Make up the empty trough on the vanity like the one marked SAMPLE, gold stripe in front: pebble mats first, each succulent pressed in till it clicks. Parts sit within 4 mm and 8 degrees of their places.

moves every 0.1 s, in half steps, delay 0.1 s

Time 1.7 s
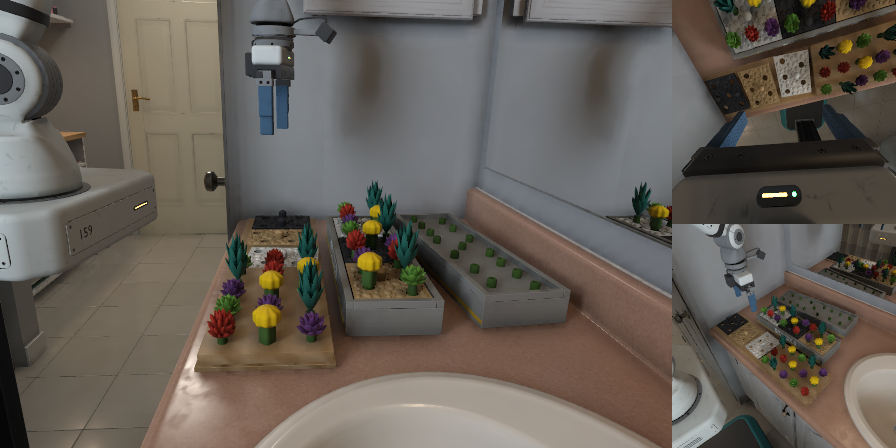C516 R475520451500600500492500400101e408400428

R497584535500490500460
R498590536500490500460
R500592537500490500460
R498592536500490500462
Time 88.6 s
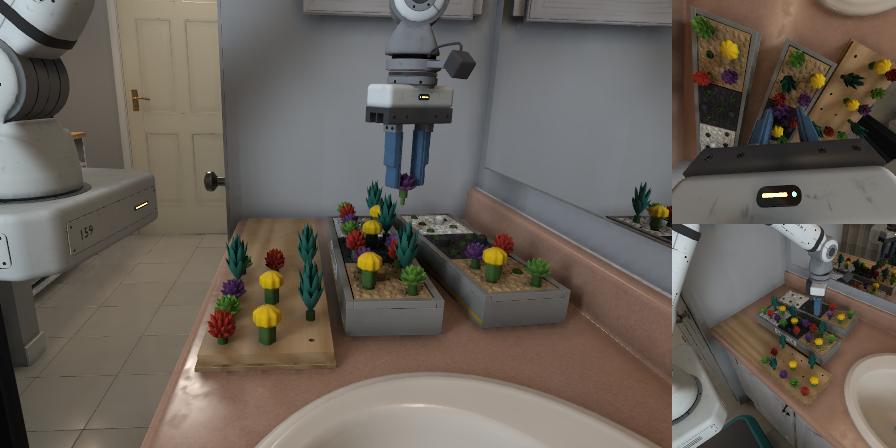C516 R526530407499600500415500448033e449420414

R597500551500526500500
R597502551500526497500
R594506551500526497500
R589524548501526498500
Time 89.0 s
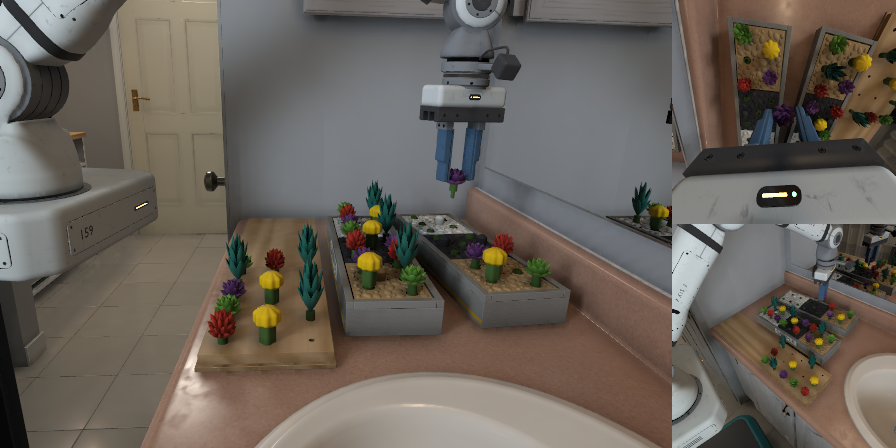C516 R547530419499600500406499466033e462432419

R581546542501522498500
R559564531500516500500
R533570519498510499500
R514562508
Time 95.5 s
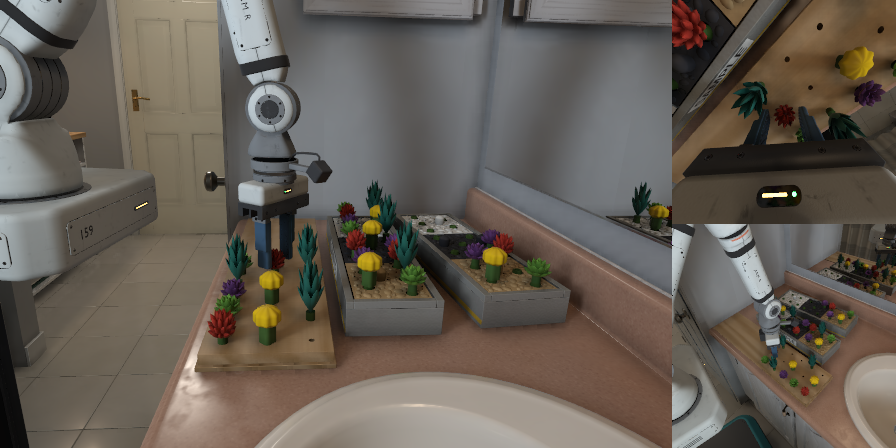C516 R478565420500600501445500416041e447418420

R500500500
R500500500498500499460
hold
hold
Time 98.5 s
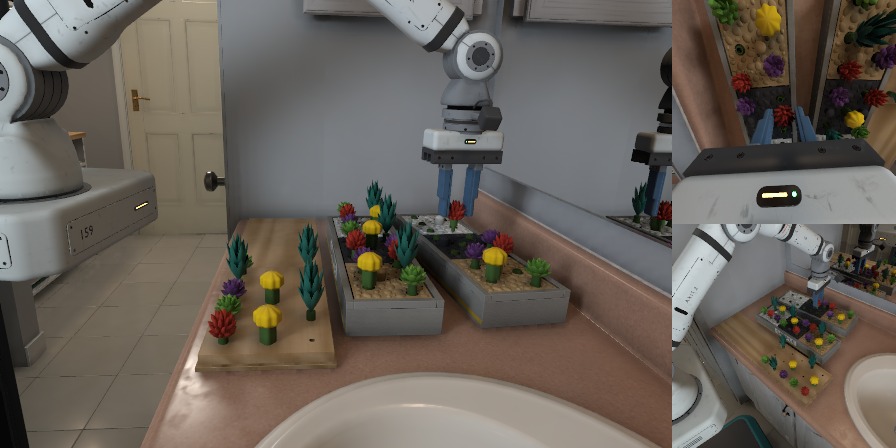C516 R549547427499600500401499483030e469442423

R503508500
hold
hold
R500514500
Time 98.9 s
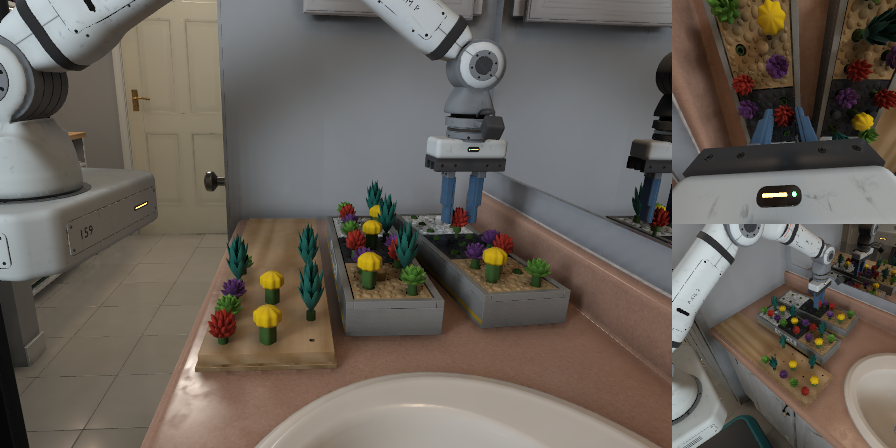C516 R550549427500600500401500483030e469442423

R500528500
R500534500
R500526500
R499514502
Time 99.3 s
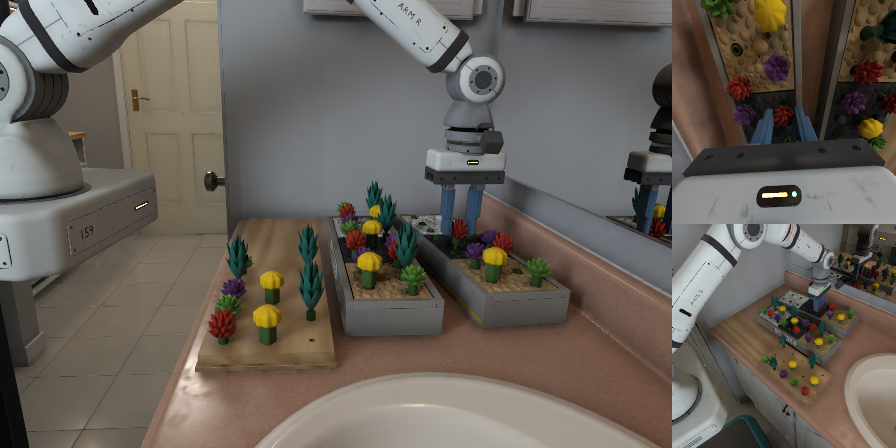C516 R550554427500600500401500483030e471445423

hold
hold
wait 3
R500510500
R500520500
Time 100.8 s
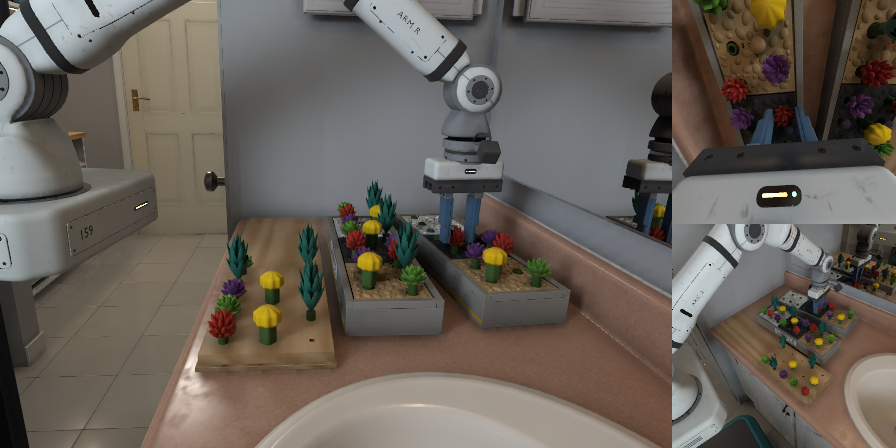C516 R550557427501600500401501483030e471446423

hold
R498498499500500500500
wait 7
R500498500500500500511
hold
hold
hold
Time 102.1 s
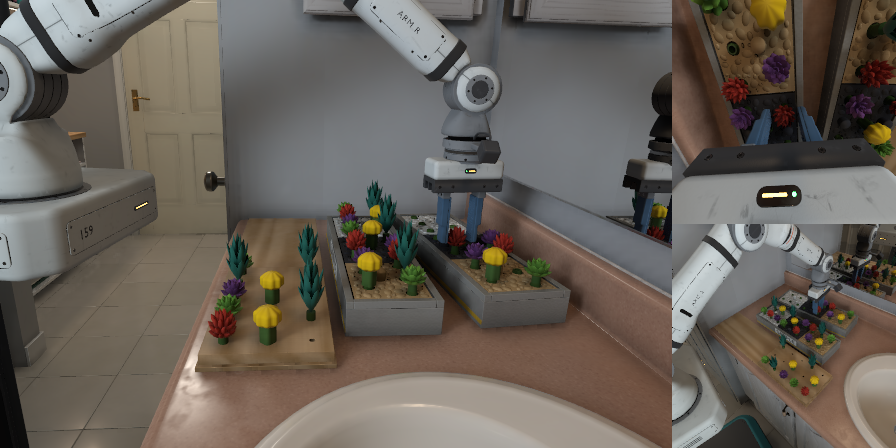C516 R550556427501600500401501483041e471446423

hold
hold
R498472499
R492444497500498500500
R468432486500490500500
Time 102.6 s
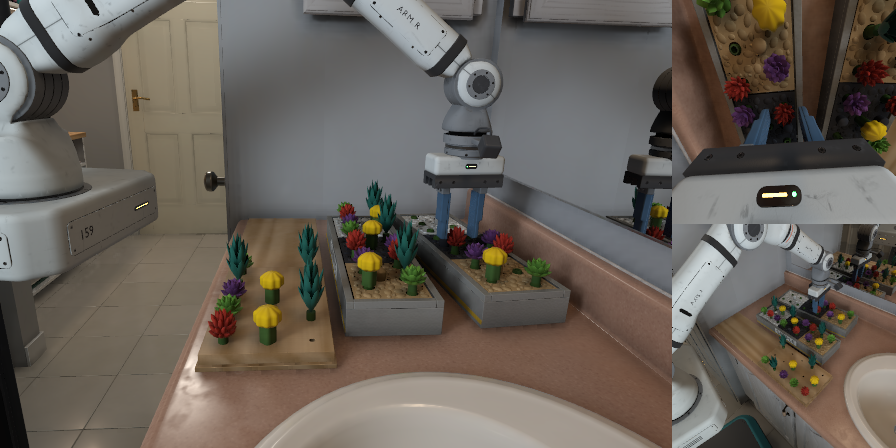C516 R550553427501600500401501483041e471445423

R437444474499480502500
R417466464500472500500
R408488460500468500500
R404502459499468502500
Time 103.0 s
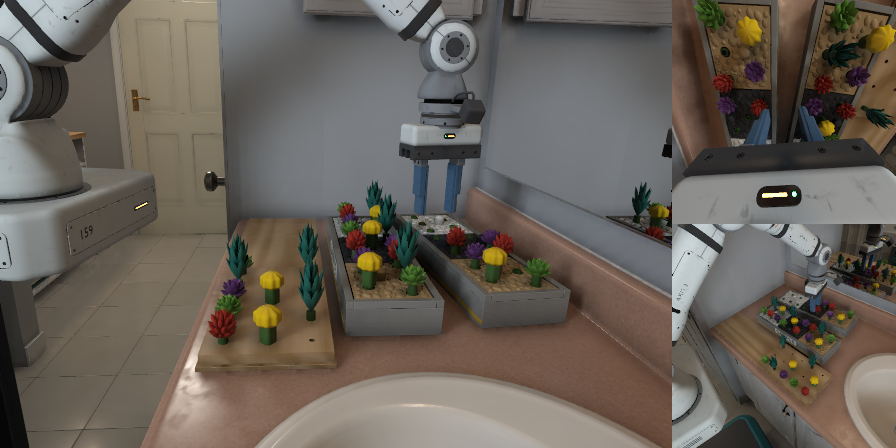C516 R536543421501600500405501468041e461432421

R404504459499468502500
R404504459502468501500
R402504458502468501500
R402504458499468502500
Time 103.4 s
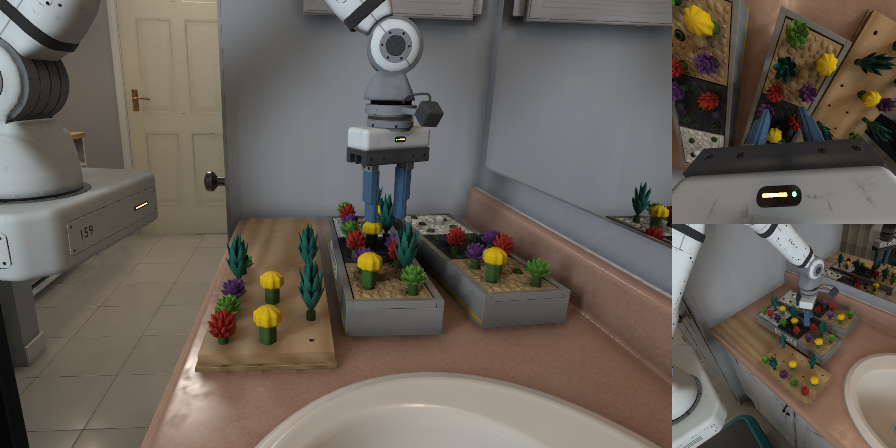C516 R514544410501600501417501444041e448419415

R404504459499468502500
R404504459500468500500
R406504459500468500500
R414504462499472502500
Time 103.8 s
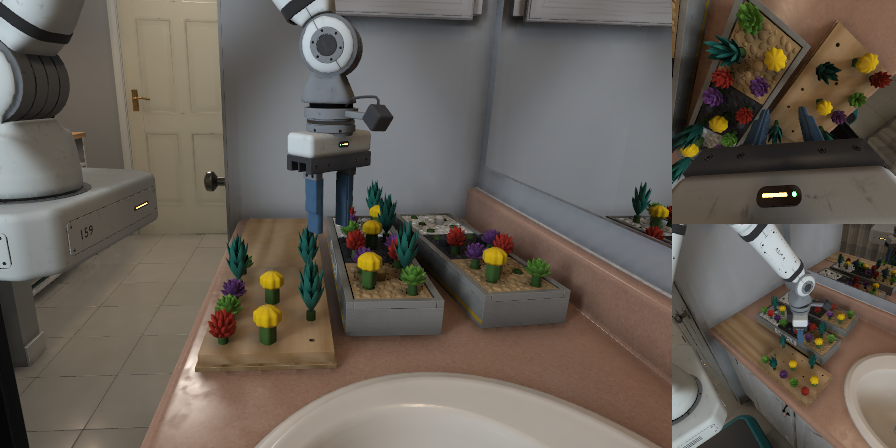C516 R496545402501600501431501428041e440414412

R426502468499476502500
R441502476499480502500
R456502483500484500500
R477502491
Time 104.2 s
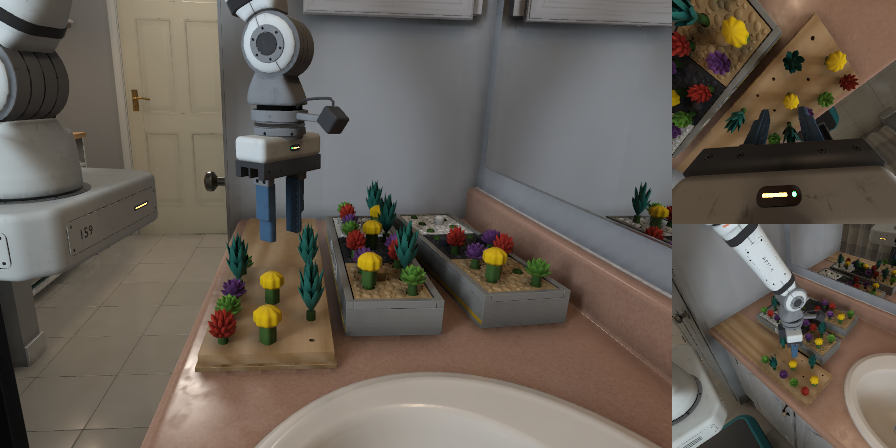C516 R481546396500600500444500417041e432409409

hold
R500500500499500502500
hold
hold
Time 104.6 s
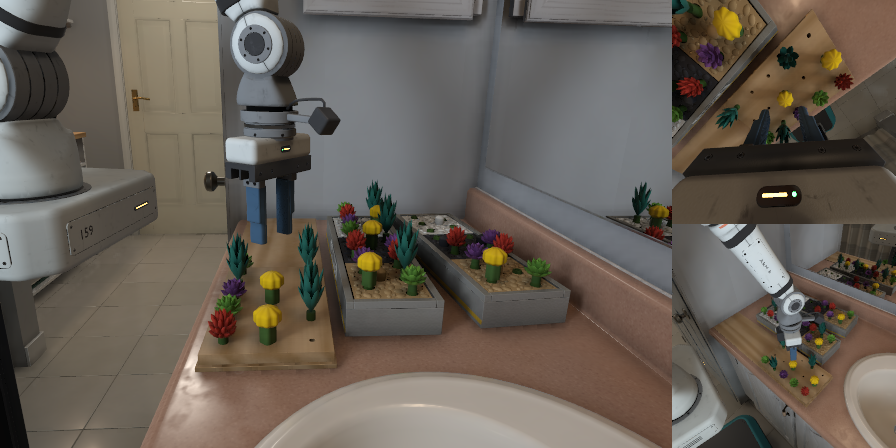C516 R480546395500600500446500416041e430409408

R500536497
R501570496
R502580497
R501566498
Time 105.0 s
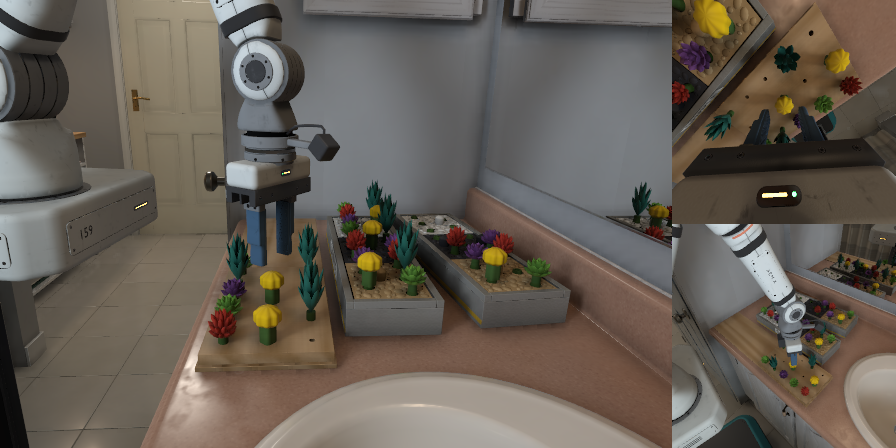C516 R480555394500600500446500416041e436413406

R497544500
R500526500
R500512500
hold
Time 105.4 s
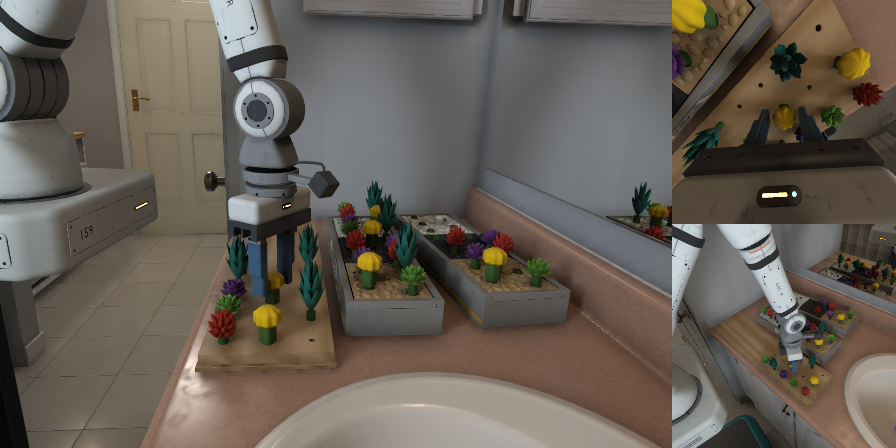C516 R480564394500600500446500416041e445419404

hold
R500498500500500500460
hold
hold
hold
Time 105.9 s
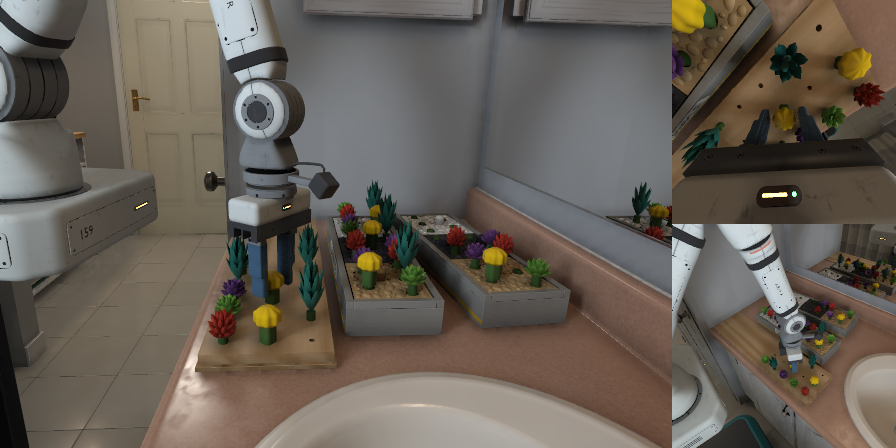C516 R480564394500600500446500416038e445419403

hold
hold
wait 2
R500472500
R502442501
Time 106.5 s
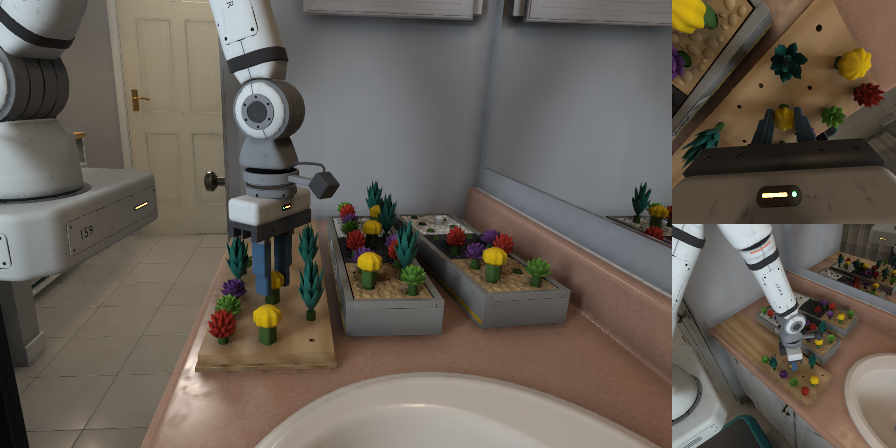C516 R480564394500600500446500416028e445419403

R512418507500504500500
R528412516500510500500
R552424528500516500500
R570444539502522501500
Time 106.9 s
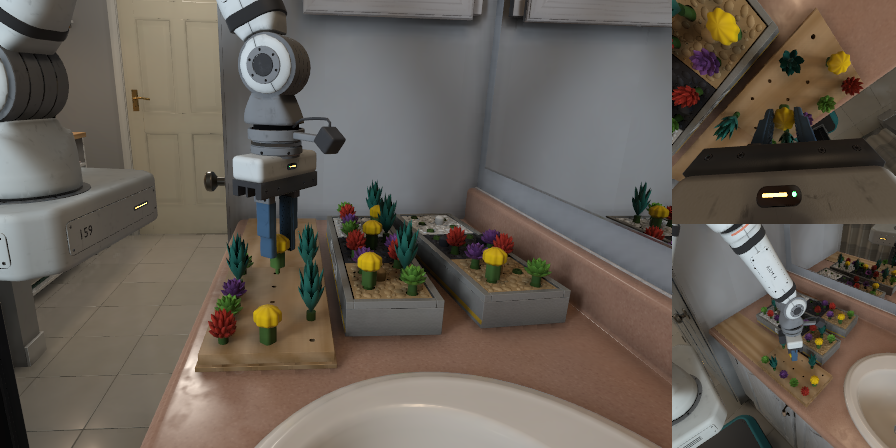C516 R483549396500600500443500418028e434411408

R586468545502526501500
R593482549500528500500
R592490550500528500500
R592492550501528498500
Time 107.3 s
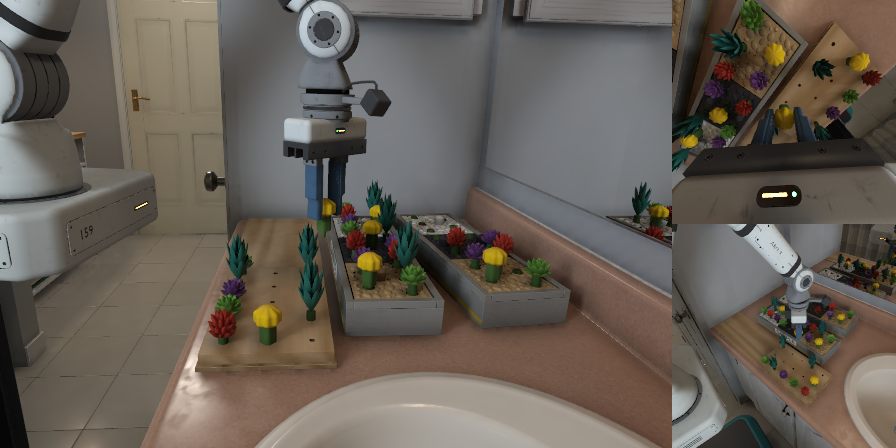C516 R502540407500600500427499431028e440414415

R592492550501528498500
R593492549500528500500
R592492550500528500500
R592492550501528498500
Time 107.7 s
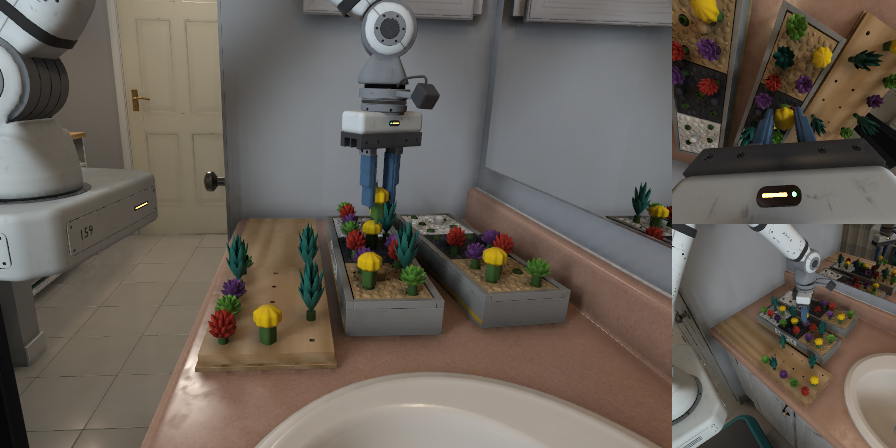C516 R521538418499600500415499448028e451421420

R592492550501528498500
R593492549501528498500
R595500550500528500500
R591508549498528499500
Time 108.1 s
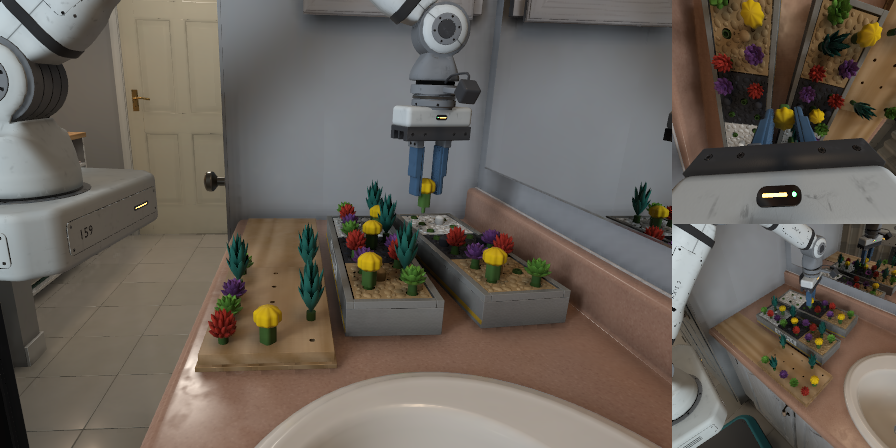C516 R538537427499600500407500464028e459429423

R575526540500524497500
R555542530501518498500
R533546516501510498500
R517542507
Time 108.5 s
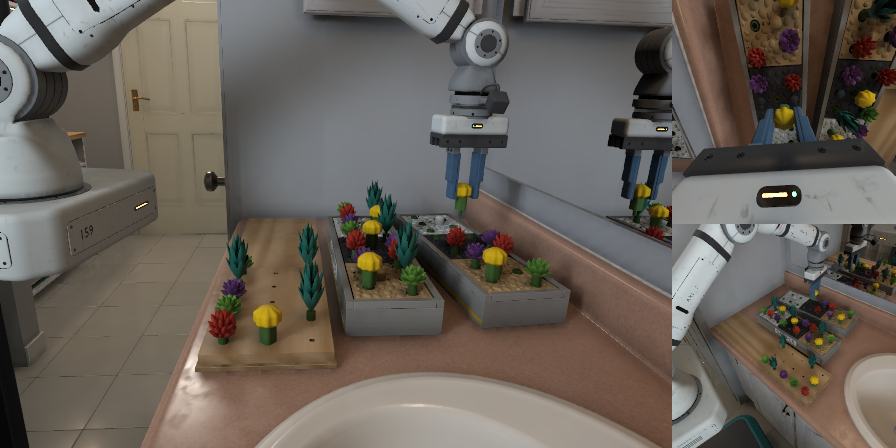C516 R554542436499600500402499481028e470444428

R503524502
hold
hold
hold
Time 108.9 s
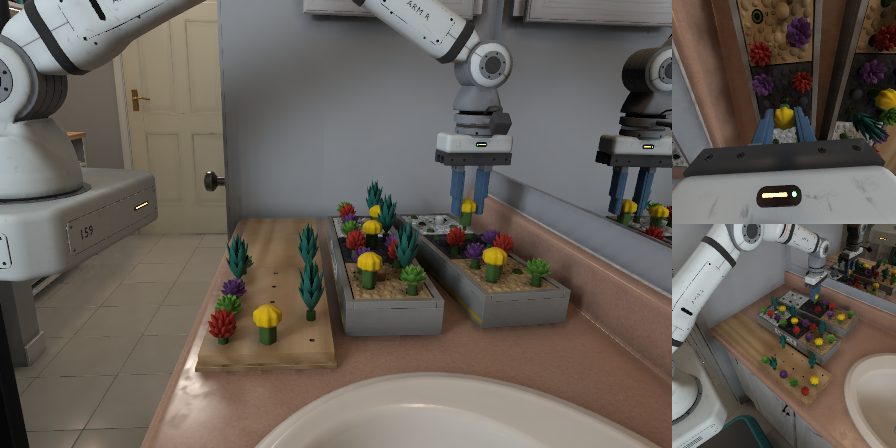C516 R556548437500600500402500483028e472448429

R500514500
R500530500
R500534500
R498526499
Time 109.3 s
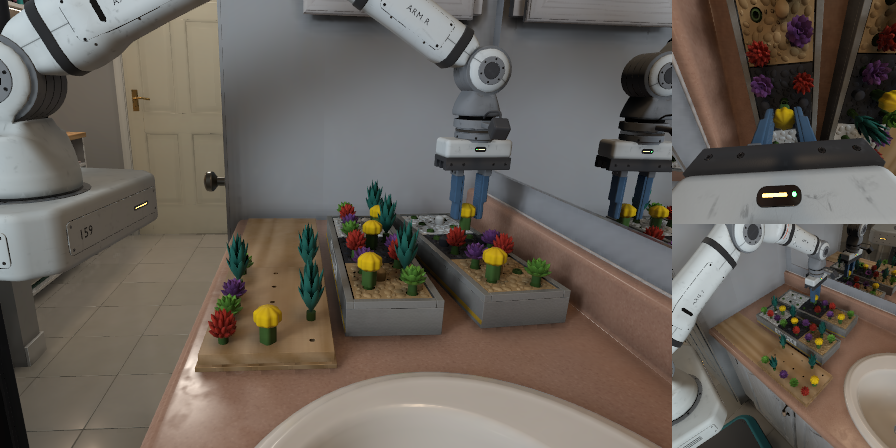C516 R556551437500600500402500483028e473449429

R498512499
hold
R500500500
hold
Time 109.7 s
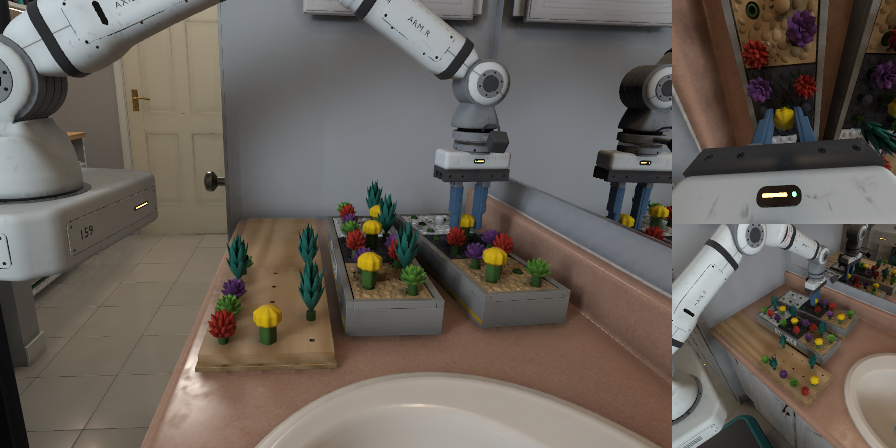C516 R556554437500600500402500483028e474451429

hold
R500510500
R500520500
R500522500
R500522500
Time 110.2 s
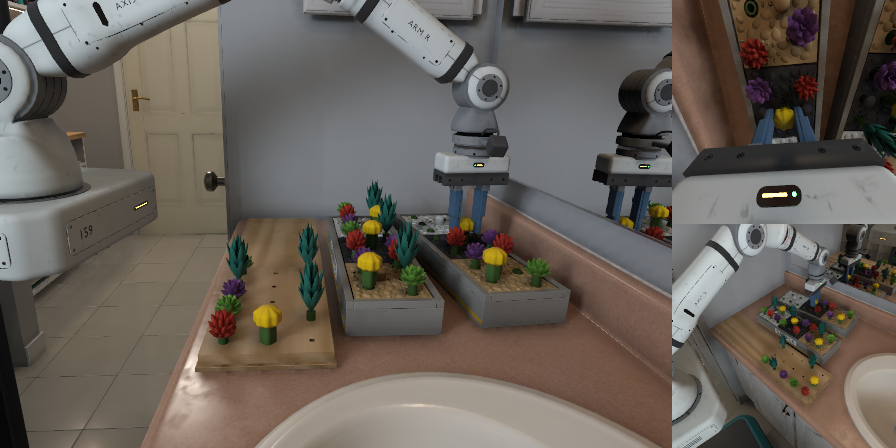C516 R556556437500600500402500483028e474452429

hold
hold
R500510500
R500500500
R500496500
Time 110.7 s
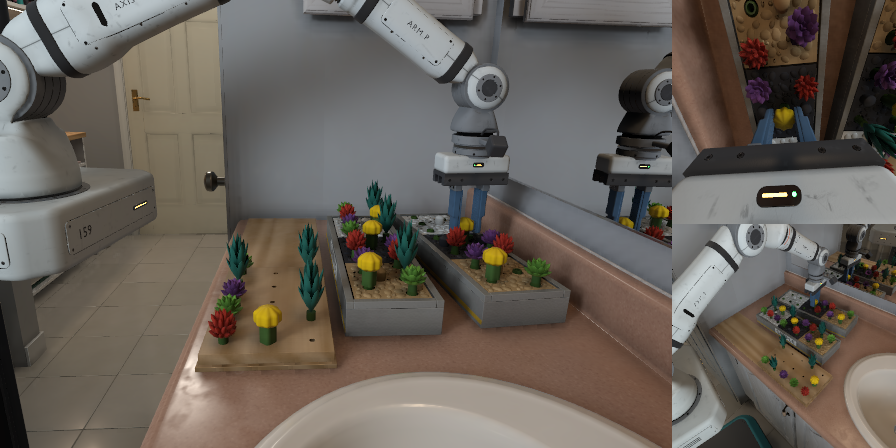C516 R556556437500600500402500483028e474452429

hold
hold
R500496500500502500512
hold
R500496500500500500500
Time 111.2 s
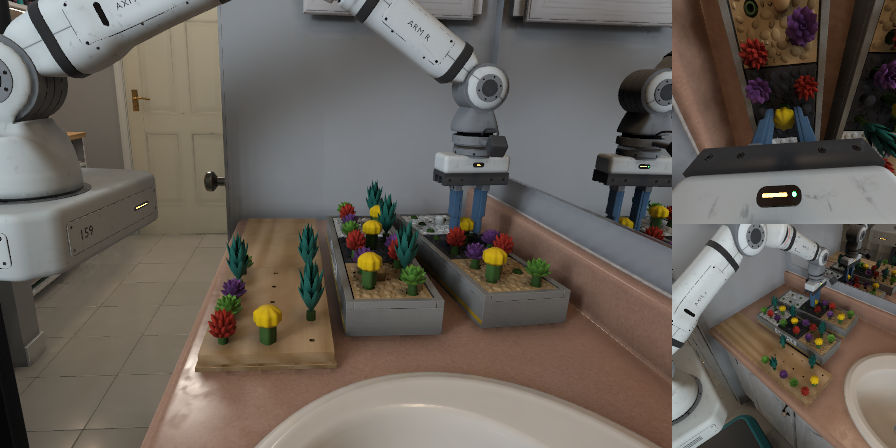C516 R556556437500600500401500483028e474452429

hold
hold
hold
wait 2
R498472499
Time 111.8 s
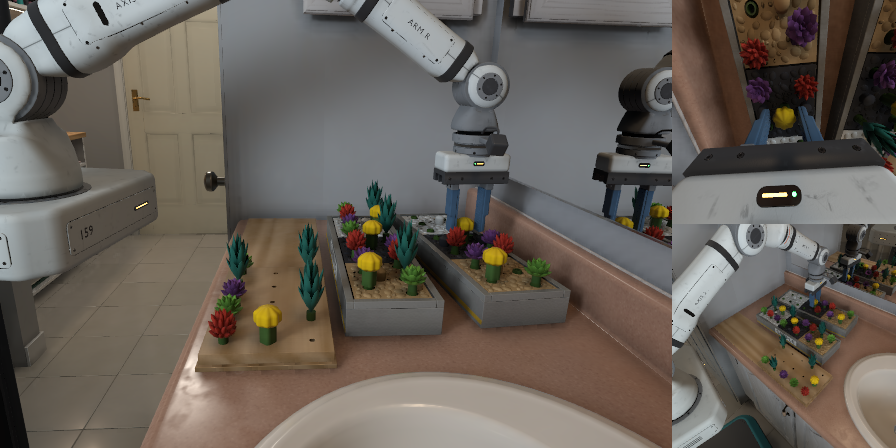C516 R556555437500600500401500483040e474452429

R498440499
R490414497
R475408497
R447420491
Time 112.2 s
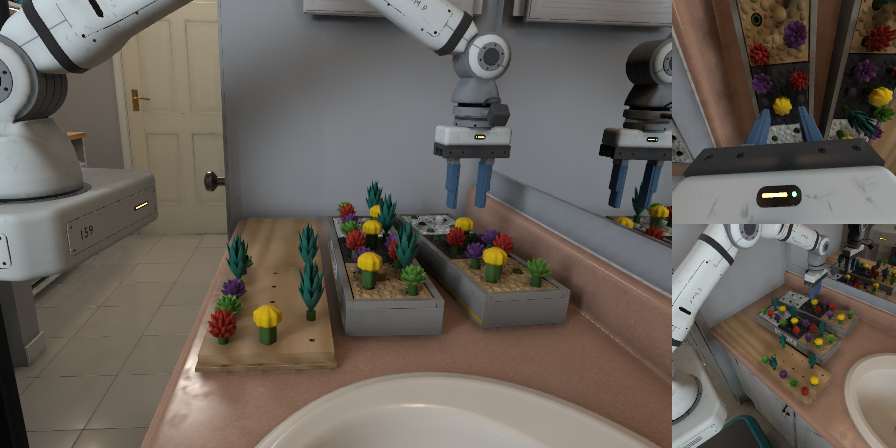C516 R554542437501600500401501483040e471446429

R419444485500498500504
R403476481
R397500482
R395514480
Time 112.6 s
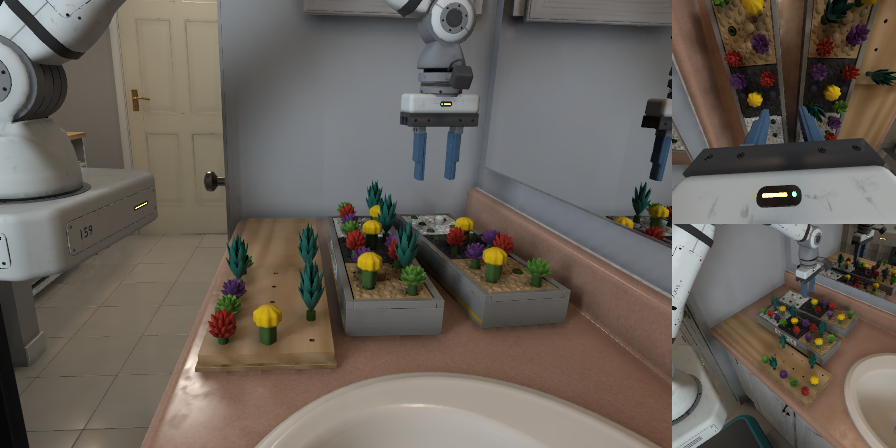C516 R538533434501600500402501482044e458429427

R395518480500498503500
R395518480
R395518480
R394518482
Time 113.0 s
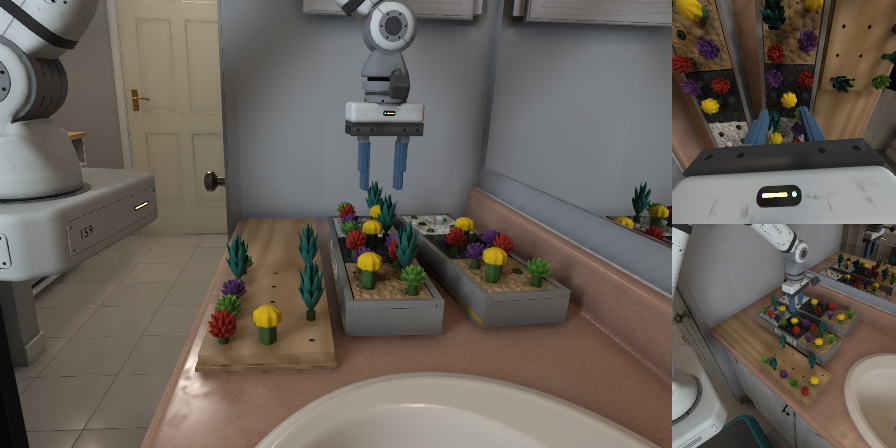C516 R516537429500600501402500481044e446418424

R394518482
R395518480499498502500
R395518480
R395518480500498500500
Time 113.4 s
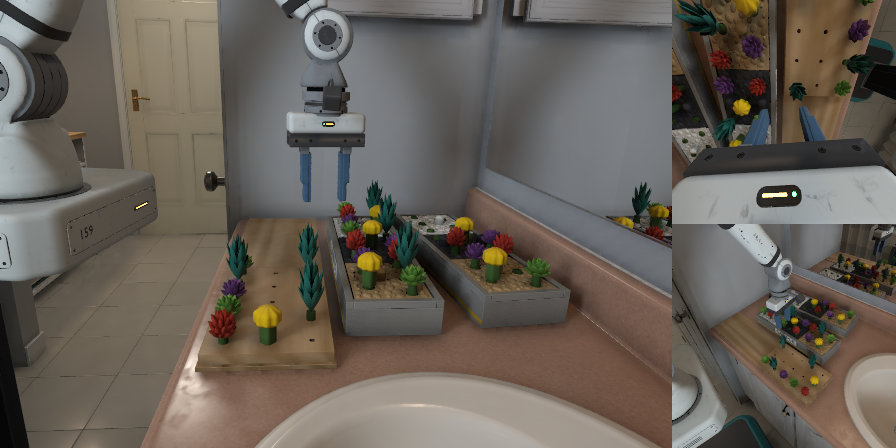C516 R494541424500600500402500480044e435411422

R397518482
R406516483
R419514485499498502500
R437510488
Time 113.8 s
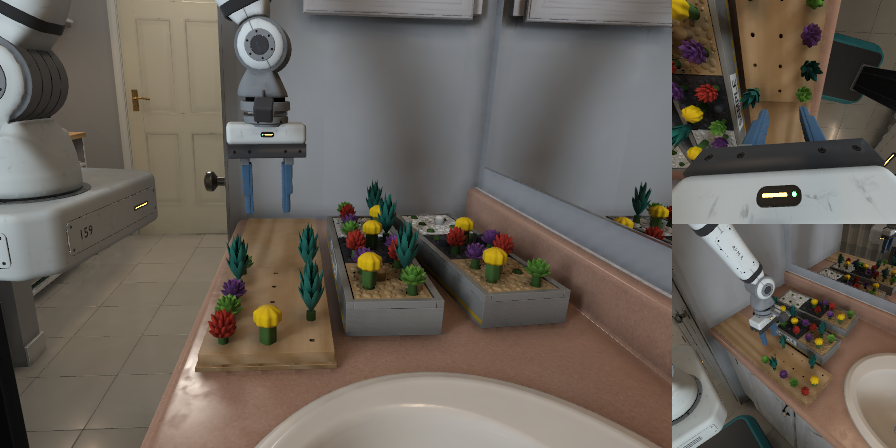C516 R473544420501600500402501480044e426406420

R454508491
R476504495
hold
R500500500
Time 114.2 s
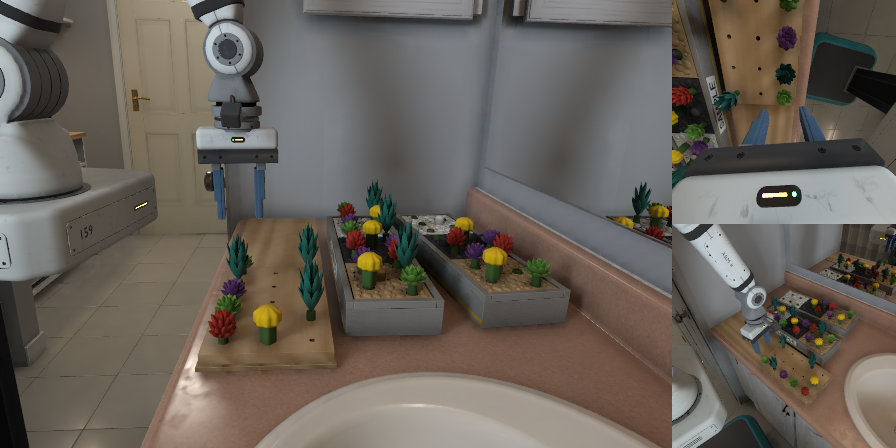C516 R465546419500600500402500479044e422404419

hold
R499506502
R499536502
R499570502
R502582501
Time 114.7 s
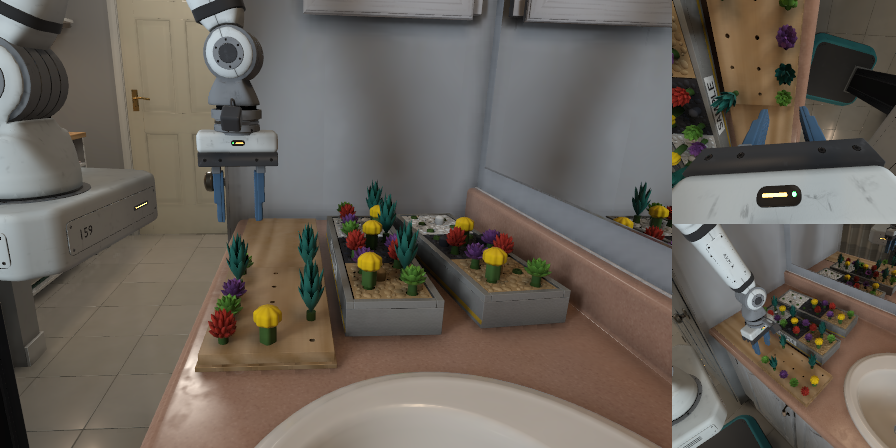C516 R465549419500600500402500479044e425406419

R502570501
R500546500
R500526500
R500512500
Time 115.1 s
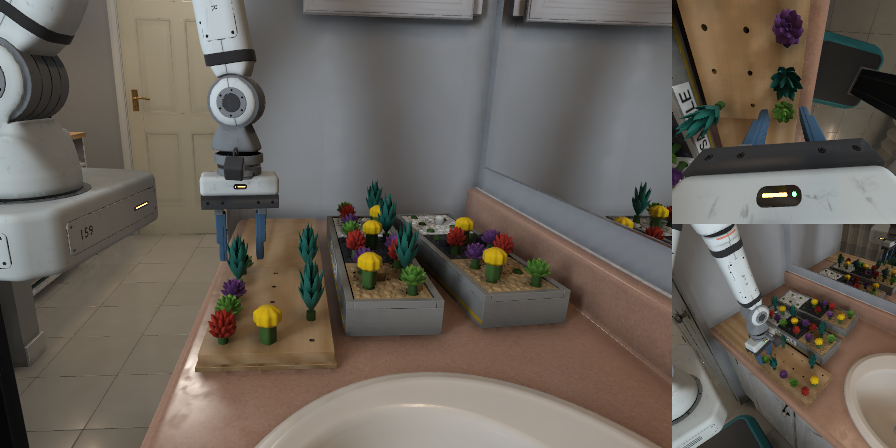C516 R465564419500600500402500479044e442415419

hold
hold
R500498500500500500460
R500500500500500500460
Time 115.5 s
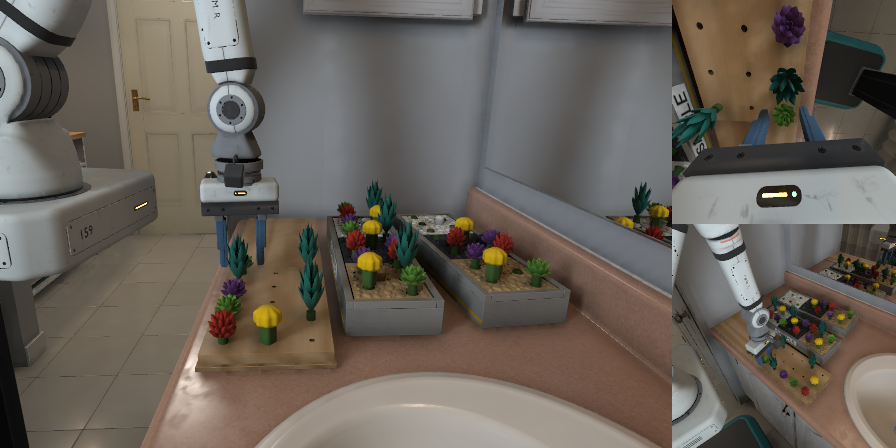C516 R465565419500600500402500479044e443416419

R500500500500500500460
R498500499500500500463
hold
hold
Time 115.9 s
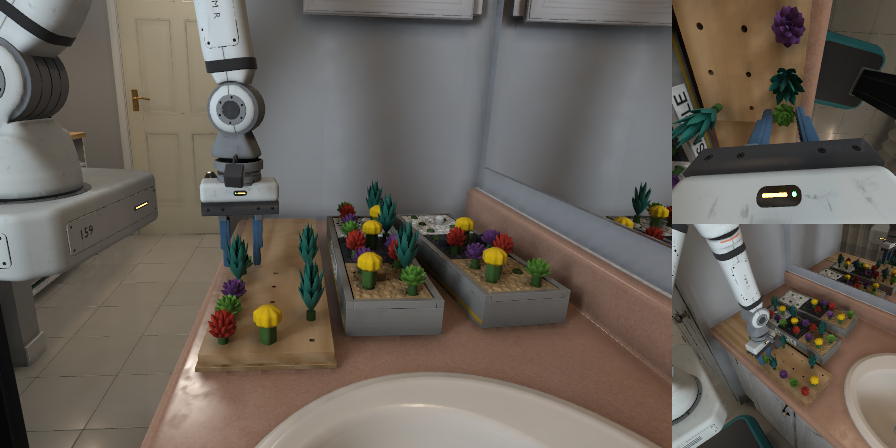C516 R465565419500600500402500479033e443415419

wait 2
R500472500
R502440501
R508414503
R520406507
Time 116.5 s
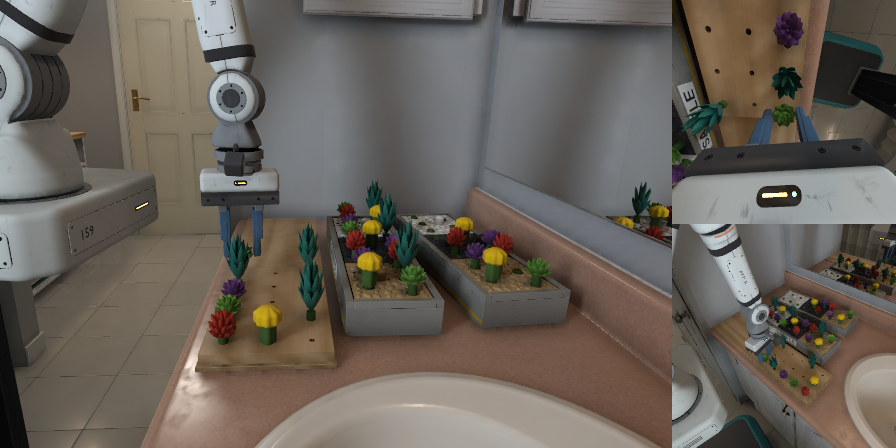C516 R465557419500600500402500479033e431409419

R545410513
R565424520
R584444524500502500500
R594462527
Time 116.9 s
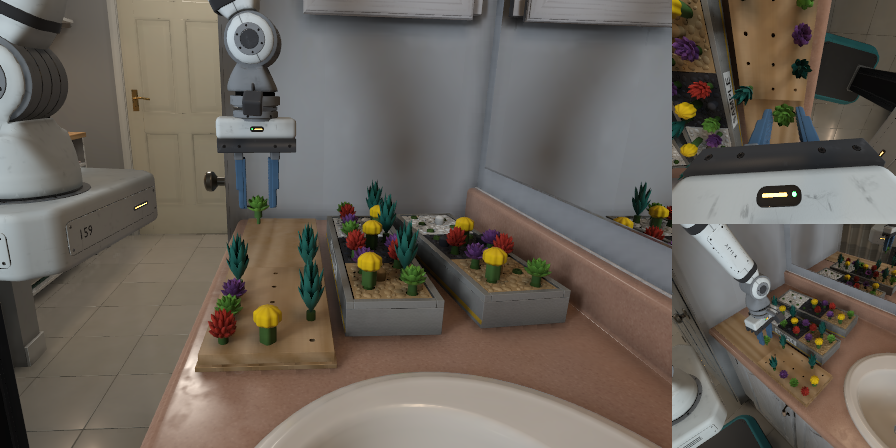C516 R473540422500600500402500479033e422404421

R599476530
R601480532
R602482530500502500500
R602482530
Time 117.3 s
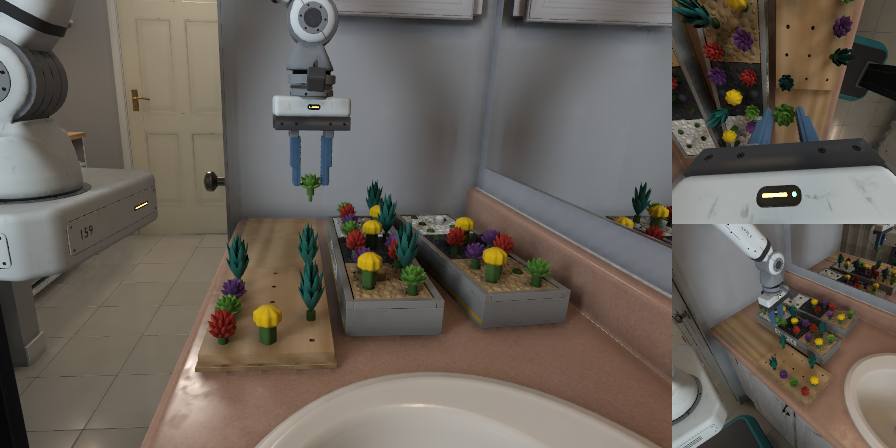C516 R494534428500600500402500480033e429407424

R602482530501502498500
R602480530
R601480532501502498500
R601482532
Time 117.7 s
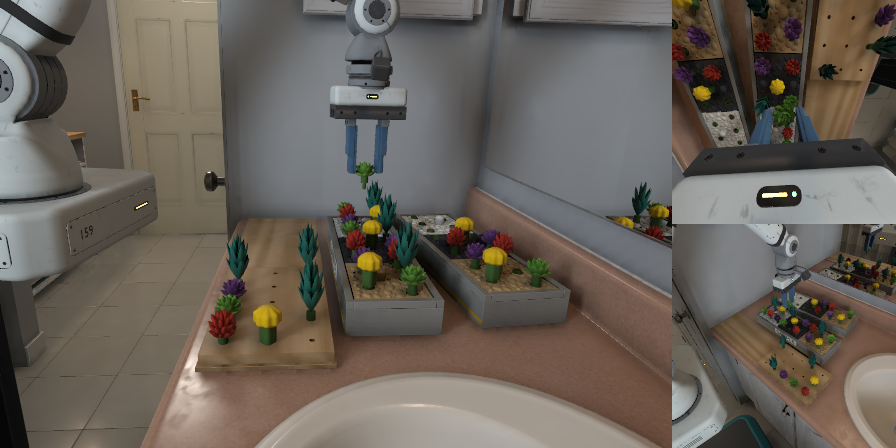C516 R518529436500600500402500482033e444417427

R601490532
R600502529
R587532527500502500500
R571560522
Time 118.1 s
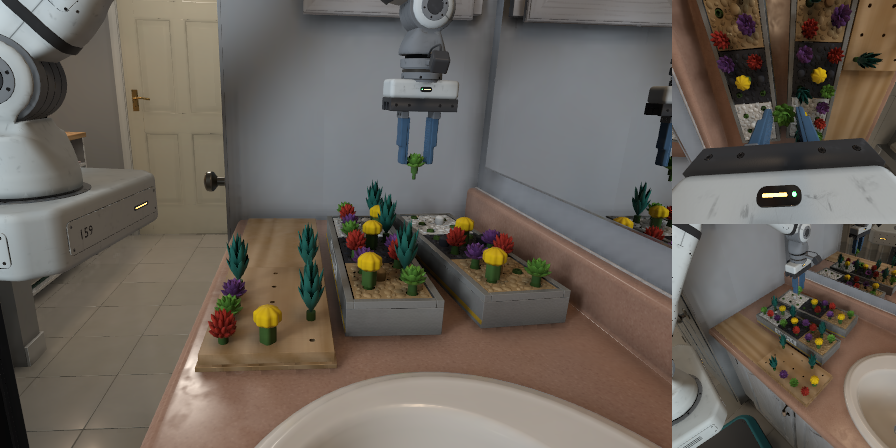C516 R536528442500600500402500482033e454425430

R542576514
R521576505
R504564501
R500548500
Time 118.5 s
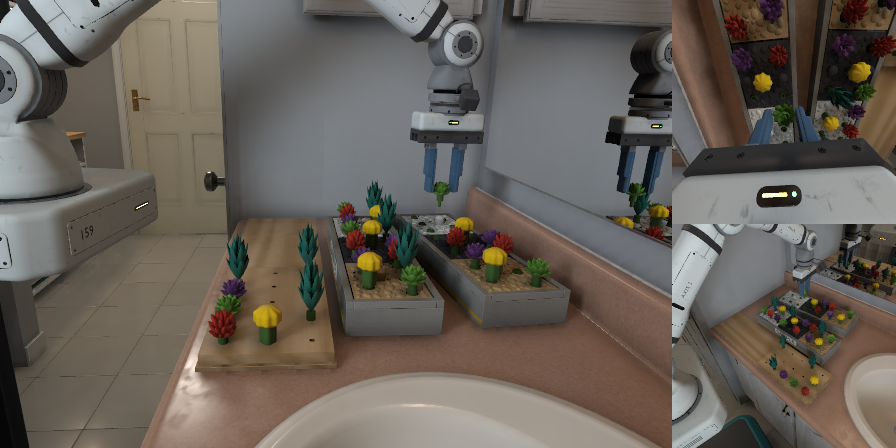C516 R546542446499600500401499483033e466439433

R498526499
hold
hold
hold
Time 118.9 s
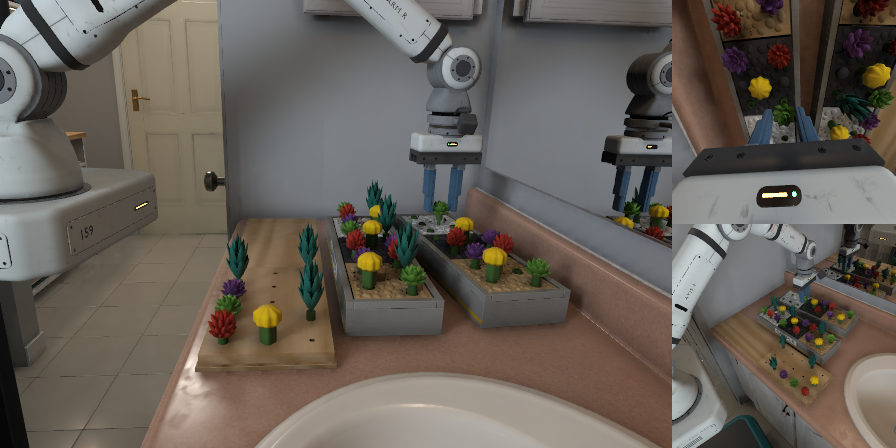C516 R546549445500600500401500483033e468441433

R499514502
R500528503
R502532501
R500526500
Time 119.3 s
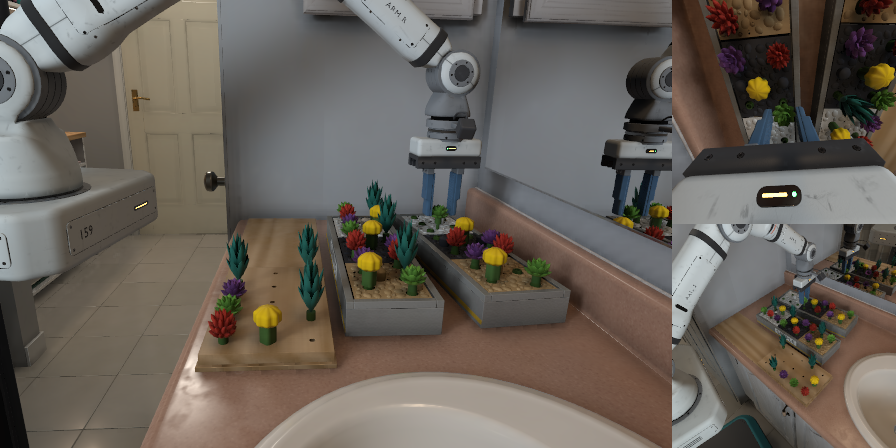C516 R546552446500600500401500483033e468443433

R498514499
hold
hold
R500510500
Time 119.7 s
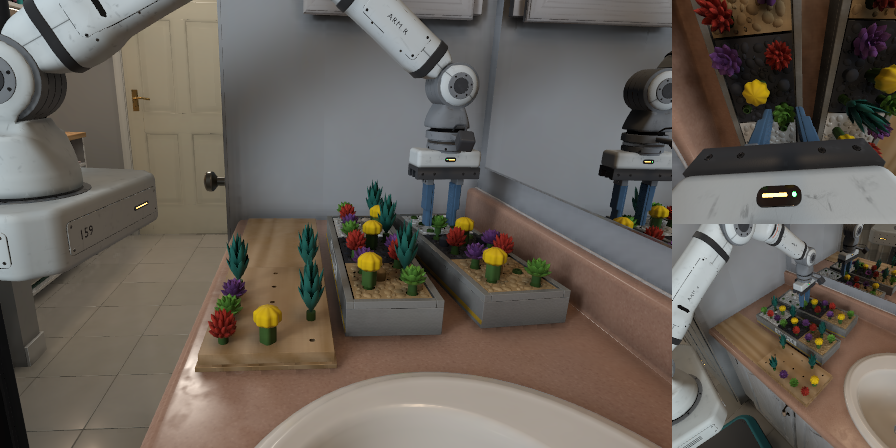C516 R546555446500600500401500483033e470445433

R500520500
R500522500
R500522500
hold
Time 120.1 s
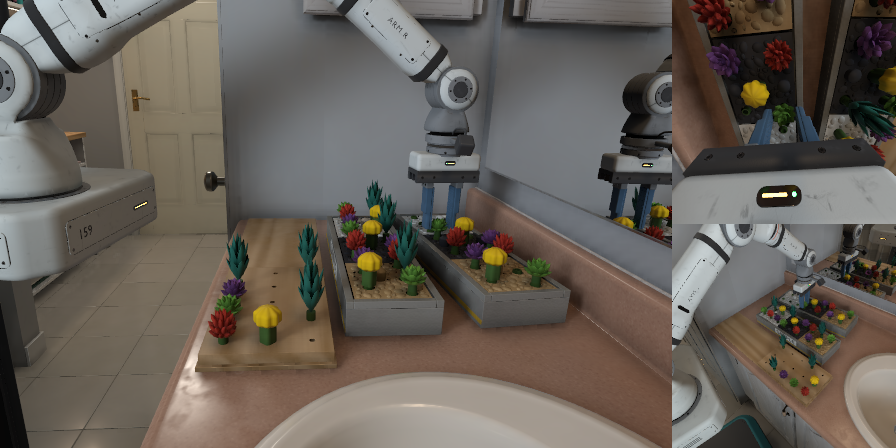C516 R546557446500600500401500483033e470446433

hold
R500510500
R500500500
R500496500
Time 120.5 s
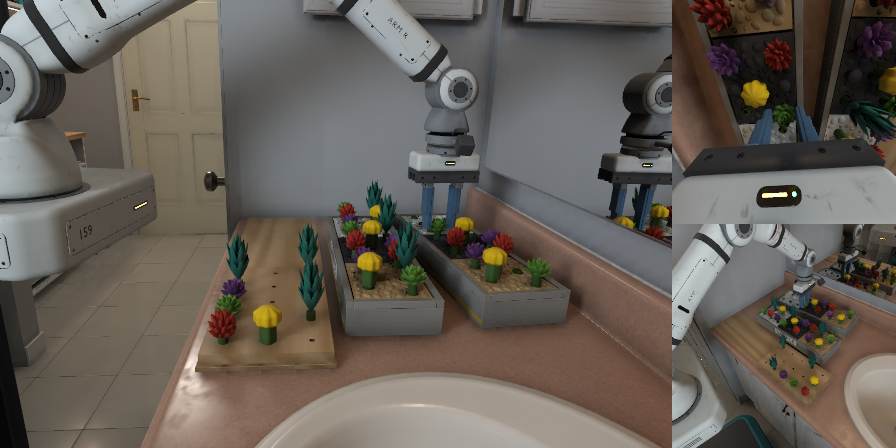C516 R547557446500600500401500483033e470446433

hold
hold
R500496500500500500511
hold
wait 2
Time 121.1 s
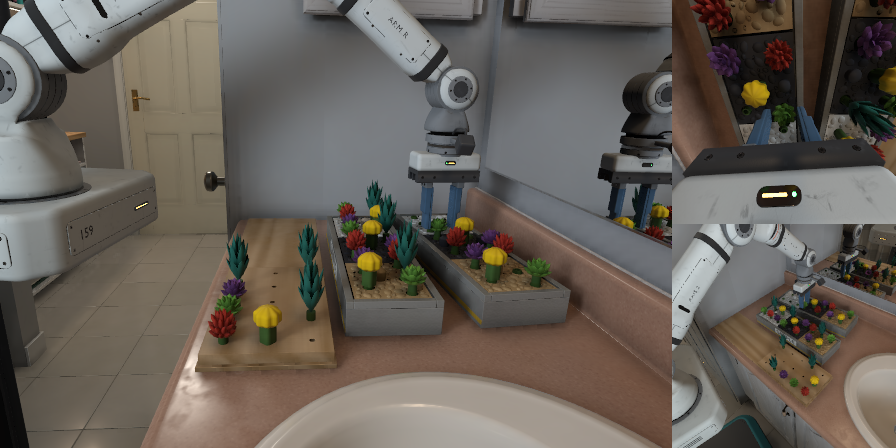C516 R547556446500600500401500483041e470445433

hold
hold
R498472499
R497440498
R486414492
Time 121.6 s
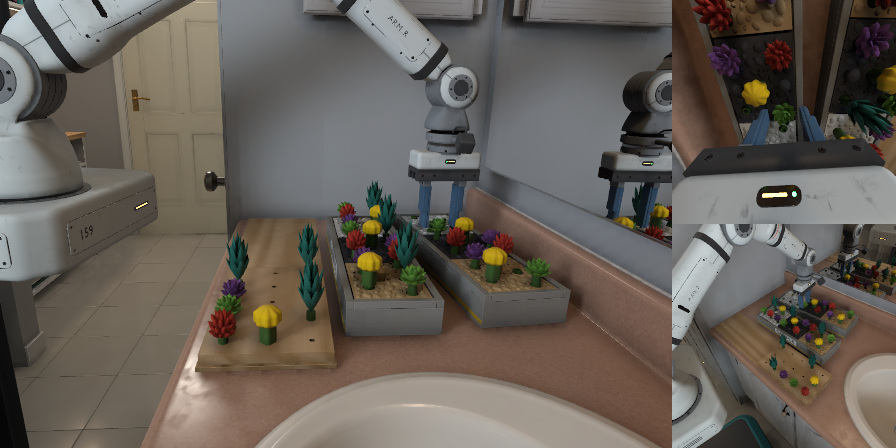C516 R547555446500600500401500483044e469444433

R470410483
R449426468
R427452454
R413482446500498500500
